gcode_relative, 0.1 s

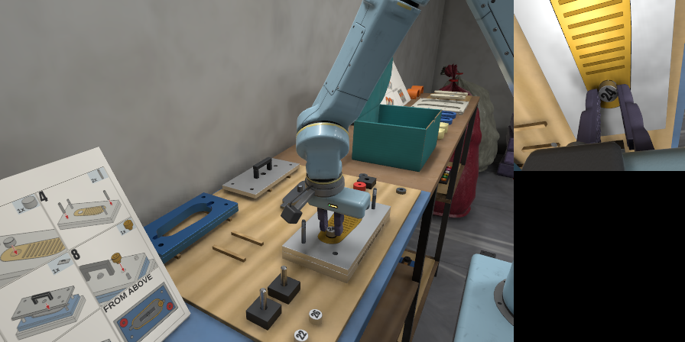R 425 34 61, 0 -16 -99, -100 1 0, 19. Camera 194 570 432, 54 -74 -40, -82 -57 -5

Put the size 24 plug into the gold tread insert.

G91 G1 X0.2 Y-0.1 Z-1.7 A0.0 B0.0 C0.0 S11.3
